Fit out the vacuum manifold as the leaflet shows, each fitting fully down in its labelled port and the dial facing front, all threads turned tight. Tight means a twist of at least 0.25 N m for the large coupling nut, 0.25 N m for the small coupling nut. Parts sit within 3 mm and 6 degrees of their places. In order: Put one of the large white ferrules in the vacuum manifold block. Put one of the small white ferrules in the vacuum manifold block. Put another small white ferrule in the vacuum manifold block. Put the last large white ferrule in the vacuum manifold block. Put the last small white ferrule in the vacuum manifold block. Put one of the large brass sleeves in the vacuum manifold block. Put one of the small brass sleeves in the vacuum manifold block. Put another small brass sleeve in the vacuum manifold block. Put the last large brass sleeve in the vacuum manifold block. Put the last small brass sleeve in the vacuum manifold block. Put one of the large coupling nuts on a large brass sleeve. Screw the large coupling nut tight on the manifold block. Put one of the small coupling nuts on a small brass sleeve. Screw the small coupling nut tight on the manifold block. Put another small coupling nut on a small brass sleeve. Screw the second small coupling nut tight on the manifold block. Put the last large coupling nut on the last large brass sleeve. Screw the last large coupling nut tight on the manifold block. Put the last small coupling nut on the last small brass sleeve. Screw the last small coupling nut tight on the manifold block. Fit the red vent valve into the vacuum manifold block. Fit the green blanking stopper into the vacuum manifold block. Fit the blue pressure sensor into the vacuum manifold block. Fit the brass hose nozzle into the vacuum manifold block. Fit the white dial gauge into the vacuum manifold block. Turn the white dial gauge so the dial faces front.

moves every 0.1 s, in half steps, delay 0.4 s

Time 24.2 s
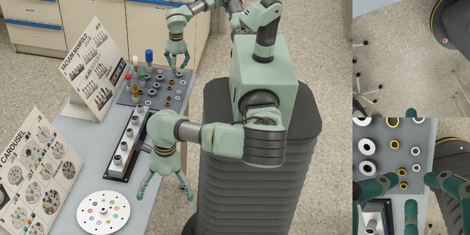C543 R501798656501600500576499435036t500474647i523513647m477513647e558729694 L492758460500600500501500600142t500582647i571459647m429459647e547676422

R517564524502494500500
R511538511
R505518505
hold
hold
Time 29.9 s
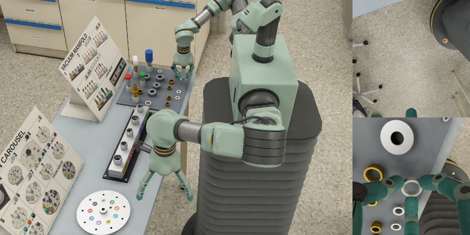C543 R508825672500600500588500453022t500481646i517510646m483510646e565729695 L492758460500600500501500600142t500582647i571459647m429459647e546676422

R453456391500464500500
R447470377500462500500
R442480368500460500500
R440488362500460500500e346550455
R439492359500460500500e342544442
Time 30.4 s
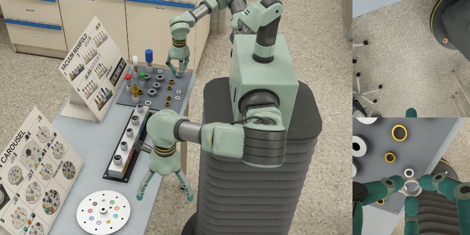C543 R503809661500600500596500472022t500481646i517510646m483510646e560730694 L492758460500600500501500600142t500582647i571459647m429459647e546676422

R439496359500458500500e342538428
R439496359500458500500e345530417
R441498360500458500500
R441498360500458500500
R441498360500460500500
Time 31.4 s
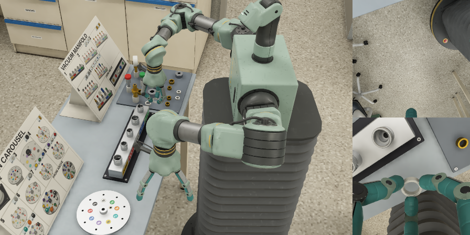C543 R479804609501600500597499526022t500481646i517510646m483510646e505744671 L492758460500600500501500600142t500582647i571459647m429459647e547676422

R440498362500458502500
R440498362500458502500i496499499
R440498362500458502500
R440500364500460500500
R443500370498462502500
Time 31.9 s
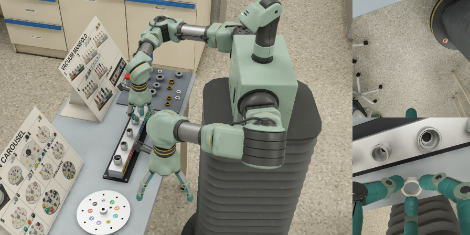C543 R465804579501600500584499554022t500481646i517510646m483510646e485744646 L492758459500600500501500600142t500582647i571459647m429459647e547676422

R448504381498464502500
R459508406498472502500e491504390
R472510434500480502500e498508417
R484508464500488502500
hold
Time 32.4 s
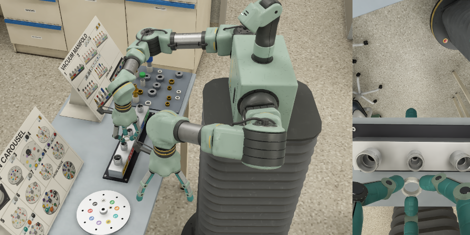C543 R452804551501600501566499575022t500481646i516510646m483510646e475741618 L492758459500600500501500600142t500582647i571459647m429459647e547676422

hold
hold
hold
hold
Rt500502500i498497499m504499499
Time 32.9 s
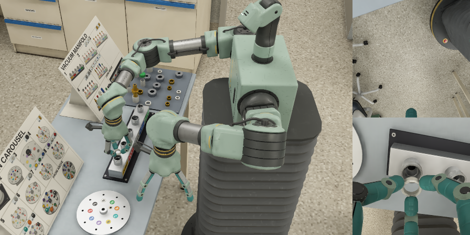C543 R446806538500600501555499584022t500481646i516510646m483510646e474742603 L492758459500600500501500600142t500582647i571459647m429459647e547676422

hold
R504498502
R505498505
hold
Ri496499499
hold
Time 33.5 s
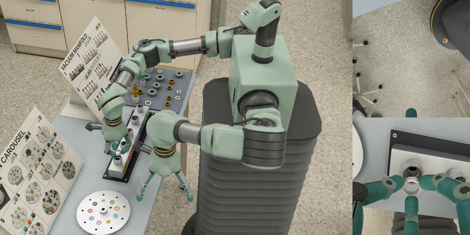C543 R446806538500600500554500584022t500481646i517510646m483510646e474742602 L492758459500600500501500600142t500582647i571459647m429459647e547676422

hold
R500506504
R500514504i497499498m502498499
R500520504t500501499
R500522504498502500500
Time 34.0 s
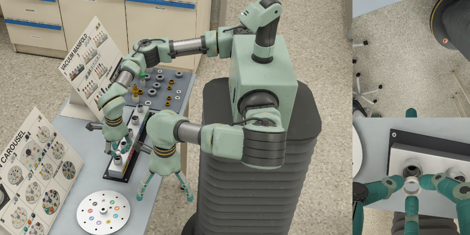C543 R446807538500600500554500584022t500481647i517510646m484510646e474742603 L492758459500600500501500600142t500582647i571459647m429459647e547676422

R500520504t500502499
R501518504
R502512502500500500500
R502508502i497498499
R502504502m503499498
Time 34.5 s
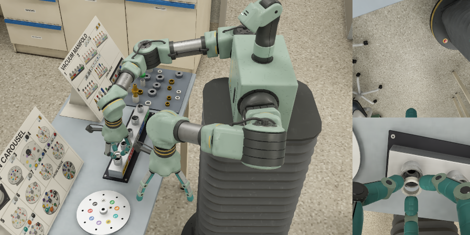C543 R445810538500600500554500584022t500481646i517510646m483510646e474744603 L492758459500600500501500600142t500582647i571459647m429459647e547676422

hold
hold
hold
hold
R504498500i498499499m502499499
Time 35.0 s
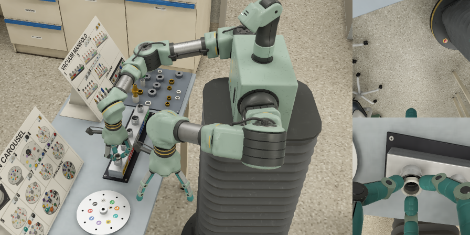C543 R445812538500600500555500584022t500481646i517510646m483510646e474746603 L492758459500600500501500600142t500582647i571459647m429459647e547676422

Rt500501500i499500500m501500500
Rt500499500i501500500m499500500
Rt500498500i502501500m498501500
Rt500497500i503501500m497501500
Ri502501500m498501500
Rt500497500
Ri501501500
Rm499501501
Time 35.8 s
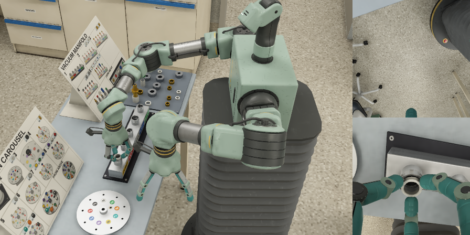C543 R445813538500600500555500584024t500480647i518510646m483510646e474746602 L492758459500600500501500600142t500582647i571459647m429459647e547676422

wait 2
R501482504m499500500
R503466506m501500500
R513462526t500503499i496498499m505497498
R528470550t500502500i499499500m501499500
R544480582t500503499i497498499m503498499
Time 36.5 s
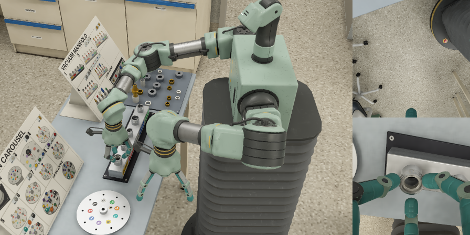C543 R445813538500600500555500584031t500476646i520512646m480512647e474746602 L492758459500600500501500600142t500582647i571459647m429459647e547676422

R556486606t500499501i501501501m499501501
R564492621t500499501i501500501
R567494627e530506633
R569496629
R571498630
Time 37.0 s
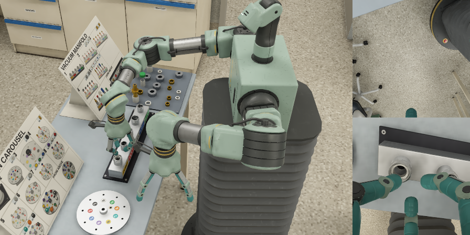C543 R448808544500600500555500584027t500478646i519511646m482510646e474743610 L492758459500600500501500600142t500582647i571459647m429459647e547676422

R571498630
R571498630
R569498629
R569498629
R571498632
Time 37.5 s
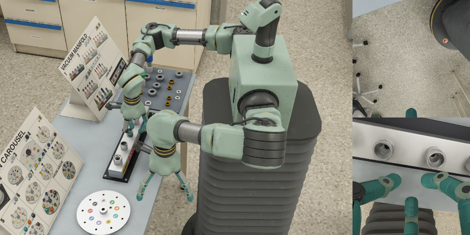C543 R461807568500600500555501584028t500477647i520511647m481511647e480743636 L492758460500600500501500600142t500582647i571459647m429459647e547676422

R571498632
R571498630
R571500630
R571502628
R569506627
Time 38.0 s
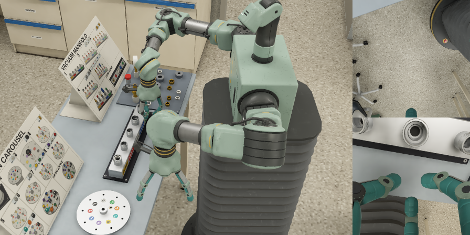C543 R474807594500600500555501584028t500477647i520511647m481511647e495742661 L492758460500600500501500600142t500582647i571459647m429459647e547676422

R567512625
R566520621
R559530608
R553542593
R541554574
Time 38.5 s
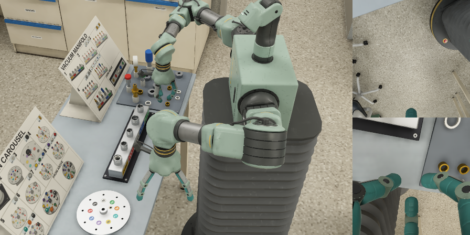C543 R488808619500600500555500584028t500477647i520511647m481511647e519738682 L492758460500600500501500600142t500582647i571459647m429459647e547676422

R531562556
R520560537
R512552520
R507536509
hold
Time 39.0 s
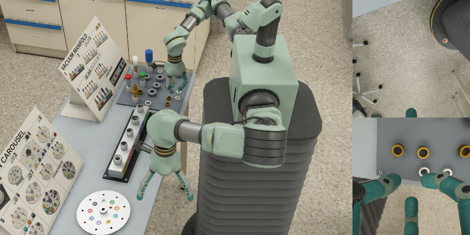C543 R498813638500600500555500584028t500477647i520511647m481511647e543736692 L492758460500600500501500600142t500582647i571459647m429459647e547676422

hold
hold
hold
hold
hold
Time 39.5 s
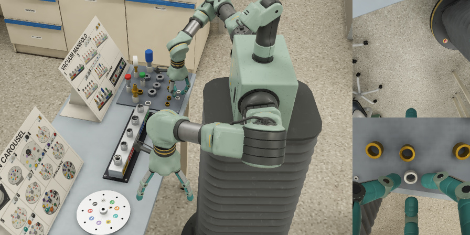C543 R502824645500600500555500584028t500477647i520511647m481511647e546738692 L492758460500600500501500600142t500582647i571459647m429459647e547676422

hold
R500498498
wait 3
R502510498
R502520498
R504528499
R504530499
R504524500
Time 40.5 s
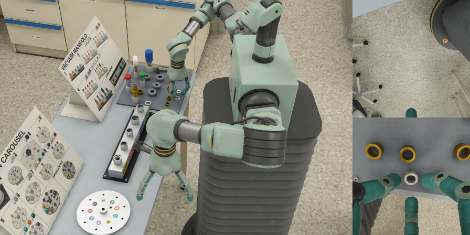C543 R502824644500600500555500584028t500477647i520511647m481511647e545738692 L492758460500600500501500600142t500582647i571459647m429459647e547676422

R502518500
R502510500
hold
hold
Rt500506500i495498500m504497500
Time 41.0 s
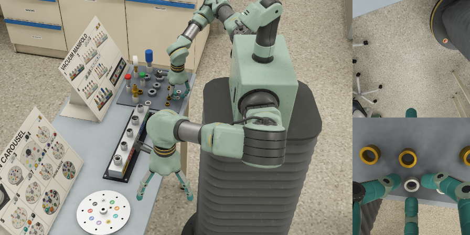C543 R502829644500600500555500584028t500477647i520511647m481511647e544740692 L492758460500600500501500600142t500582647i571459647m429459647e547676422

hold
Ri495498500m504497500
Rt500503499i497498499m503498499
Rt500504498i495497498m505497498
hold
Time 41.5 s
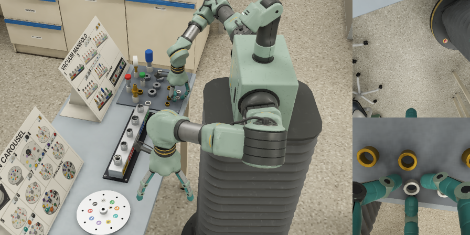C543 R502831644500600500555500584024t500480647i518510647m483510647e544740691 L492758460500600500501500600142t500582647i571459647m429459647e547676422

hold
hold
R502482498
R500464498
R497436494
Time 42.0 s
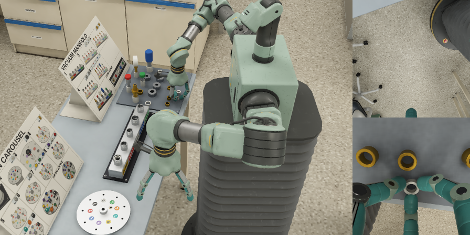C543 R502831644500600500555500584016t500484646i514508646m486508646e544740691 L492758460500600500501500600142t500582647i571459647m429459647e547676422

R494418485
R489410474
R481412461
R472420448
R464430435
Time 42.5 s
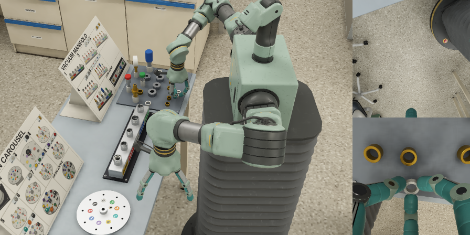C543 R501825644500600500555500584016t500484646i514508646m486508646e545739692 L492758460500600500501500600142t500582647i571459647m429459647e547676422

R455442422e403496468
R449454409
R444466398
R439476390
R436484383
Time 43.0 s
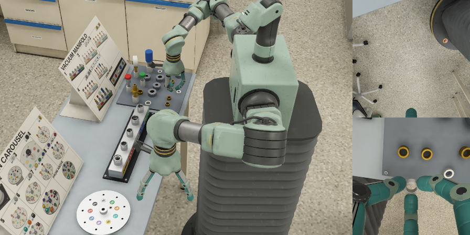C543 R496809635500600500555500584016t500484646i514508646m486508646e539737691 L492758460500600500501500600142t500582647i571459647m429459647e547676422

R432490379
R431494377
R431496377
R431498375
R431498375
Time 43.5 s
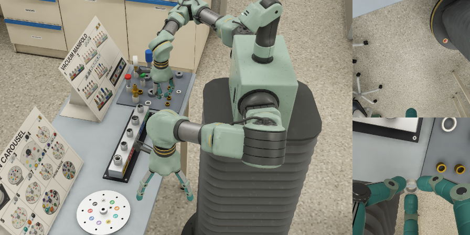C543 R484804615500600500555500584016t500484646i514508646m486508646e515738680 L492758460500600500501500600142t500582647i571459647m429459647e547676422

R431498375
R431498377
R431498377
R430500379
R435500385
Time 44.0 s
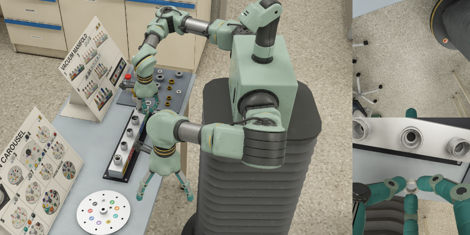C543 R469804590501600500555499584016t500484646i514508646m486508646e493740659 L492758460500600500501500600142t500582647i571459647m429459647e547676422

R442504396
R455508420
R469510444
R484508470
hold
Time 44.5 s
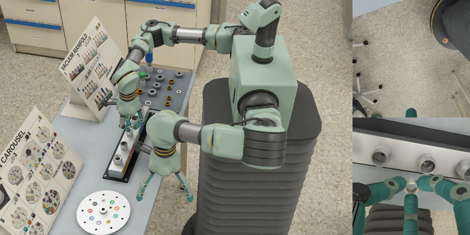C543 R455804566501600500555499584016t500484646i514508646m486508646e479740634 L492758459500600500501500600142t500582647i571459647m429459647e547676422

hold
hold
R502498500
hold
R502500500
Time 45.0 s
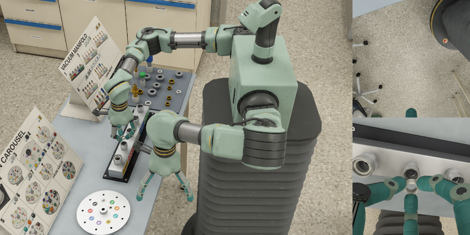C543 R449806557501600500555500584016t500484646i514508646m486508646e476741622 L492758459500600500501500600142t500582647i571459647m429459647e547676422

R504506502
R504516502
R504522502
R504524502
R504522502
R504518502
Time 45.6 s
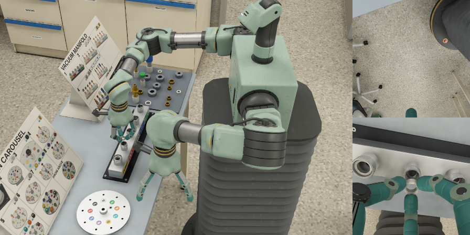C543 R449806556500600500555500584016t500484646i514508646m486508646e476742622 L492758459500600500501500600142t500582647i571459647m429459647e547676422

R502514502
R502510502
hold
R504502502
hold
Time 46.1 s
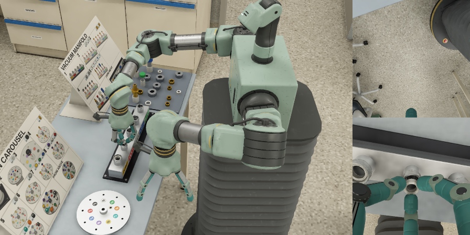C543 R449811556500600500555500584016t500484646i514508646m486508646e476745622 L492758459500600500501500600142t500582647i571459647m429459647e547676422

hold
R502498502
hold
hold
hold
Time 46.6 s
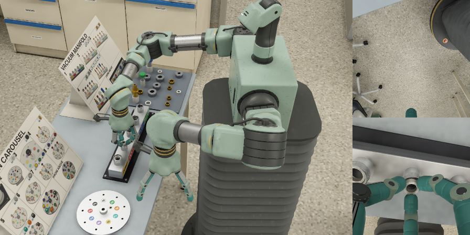C543 R449813556500600500555500584016t500484646i514508646m486508646e476746621 L492758459500600500501500600142t500582647i571459647m429459647e547676422

hold
hold
R504498502
hold
R503498504
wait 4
Rt500501500i497498499m504499499
Ri499499500m501500500
Rt500499500i501500500m499500500
Rt500498500i502501500m498501500
Rt500497500i503502500m497502500
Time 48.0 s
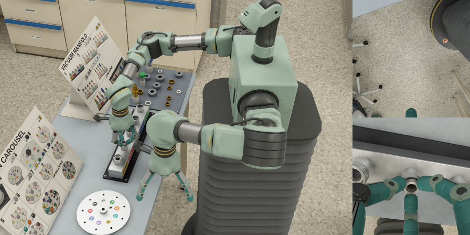C543 R449813557500600500555500584016t500484646i514508646m486508646e476746622 L492758459500600500501500600142t500582647i571459647m429459647e547676422

hold
Rt500498500m498501500
Rt500498500
Rm499501500
hold
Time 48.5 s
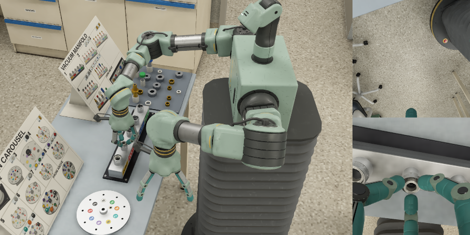C543 R449813557500600500555500584020t500482647i516509647m484509647e476746622 L492758459500600500501500600142t500582647i571459647m429459647e547676422

Ri501500500
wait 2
R504480502
R505466507500502500500t500499500i501501500m499500500
R515462526500508500500
R530470552500512500500e512494552
R546480582500518500500
R560488606500524500500
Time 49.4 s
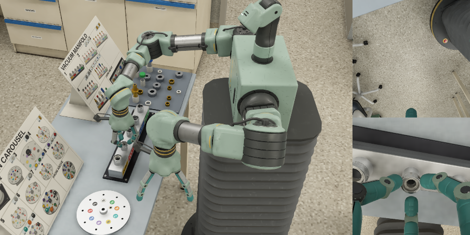C543 R450813557500600500555500584026t500479647i519510647m482511647e476745622 L492758459500600500501500600142t500582647i571459647m429459647e547676422

R566492623500528500500
R571494630500530500500
R572496632500530500500
R573496630500528500500
R573498630500528500500
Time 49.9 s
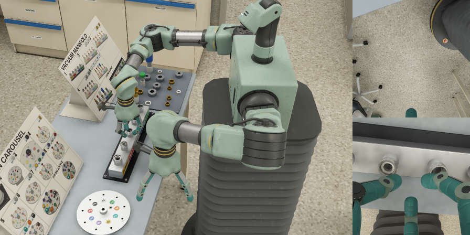C543 R455807567500600500562500579028t500478647i519511647m481511647e479744634 L492758459500600500501500600142t500582647i571459647m429459647e547676422

R572498632500530500500
R572498632500530498500
R572498632500530498500
R572498632500530498500
R573498630500530500500
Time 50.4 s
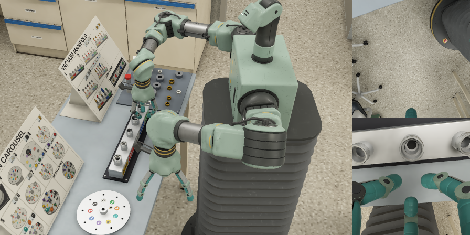C543 R469807592499600500576501565028t500478647i519511647m481511647e493744659 L492758460500600500501500600142t500582647i571459647m429459647e547676422

R573500630500530500500
R573502630502528500500
R573510630502528498500
R571518626500528498500
R565530615500528500500
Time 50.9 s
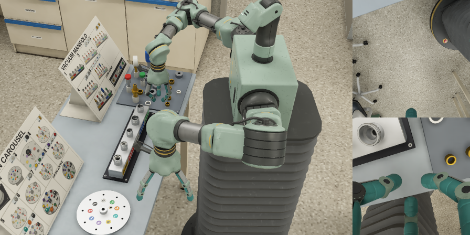C543 R483807618500600499588501548028t500478647i519511647m481511647e517742680 L492758460500600500501500600142t500582647i571459647m429459647e547676422

R556540600500524500500
R545552578502522500500
R533562560502520500500
R523562539502516500500
R513554522500512500500
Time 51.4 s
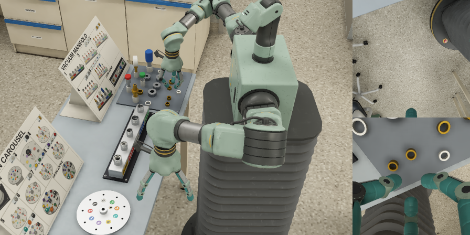C543 R497810643500600499595500530028t500478647i519511647m481511647e545736692 L492758460500600500501500600142t500582647i571459647m429459647e547676422

R509536509500508500500
hold
hold
hold
hold
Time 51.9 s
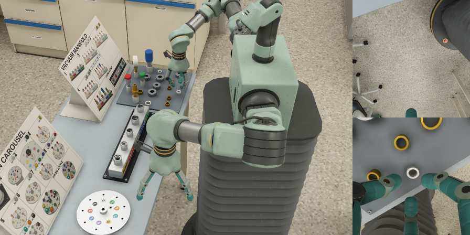C543 R503820655500600500598500518028t500478647i519511647m481511647e555734694 L492758460500600500501500600142t500582647i571459647m429459647e546676422

hold
hold
R500498498
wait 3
R500510498
R500522498
R502530498
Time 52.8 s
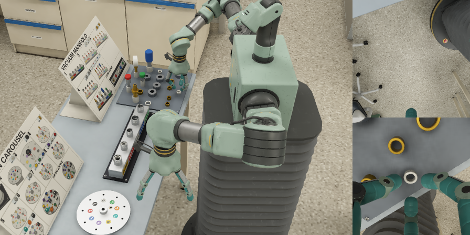C543 R504824655500600500599500515028t500478647i519511647m481511647e554735694 L492758460500600500501500600142t500582647i571459647m429459647e547676422

R502530498
R502526500
R502518500
R500510500
R502504498
